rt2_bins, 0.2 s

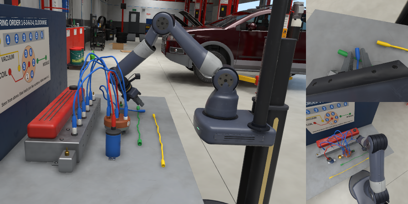R 432 -210 877, -57 -42 -71, -60 80 1, 23. Base. Camera 456 1227 1293, -6 -96 -27, -100 5 6

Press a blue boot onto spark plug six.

0 111 118 116 123 134 115 202 128 128 128
